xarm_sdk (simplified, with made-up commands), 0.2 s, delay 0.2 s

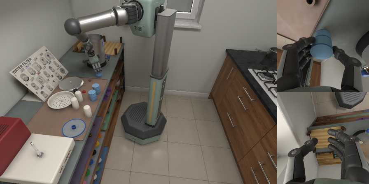R 438 -403 1222, 0 -1 -100, -28 96 -1, 25, tips 0 -23 145, 23 21 147, 0 21 146, -23 20 146. L 394 241 932, -14 -14 -98, 74 -68 -1, 49, tips 0 31 145, 23 -27 146, 0 -35 147, -23 -28 146. Base. Camera -443 1181 1723, 31 -69 -66, -90 -44 3
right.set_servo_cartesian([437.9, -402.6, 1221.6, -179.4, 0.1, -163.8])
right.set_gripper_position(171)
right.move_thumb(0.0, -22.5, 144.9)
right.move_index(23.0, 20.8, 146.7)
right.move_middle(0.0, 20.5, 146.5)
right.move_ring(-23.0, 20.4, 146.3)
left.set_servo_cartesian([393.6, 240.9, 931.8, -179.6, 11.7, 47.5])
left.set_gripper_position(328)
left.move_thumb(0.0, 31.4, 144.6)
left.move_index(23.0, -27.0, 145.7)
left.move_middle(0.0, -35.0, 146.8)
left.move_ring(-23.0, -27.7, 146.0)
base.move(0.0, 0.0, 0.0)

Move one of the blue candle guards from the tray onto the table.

right.set_servo_cartesian([438.1, -403.7, 1221.2, -179.4, 0.1, -163.8])
right.set_gripper_position(170)
right.move_thumb(0.0, -22.3, 145.0)
right.move_index(23.0, 20.6, 146.6)
right.move_middle(0.0, 20.6, 146.3)
right.move_ring(-23.0, 20.8, 146.4)
left.set_servo_cartesian([396.9, 183.5, 924.9, -179.7, 11.9, 38.6])
left.set_gripper_position(223)
left.move_thumb(0.0, 18.0, 141.5)
left.move_index(23.0, -24.0, 144.9)
left.move_middle(0.0, -19.2, 143.8)
left.move_ring(-23.0, -23.7, 145.1)
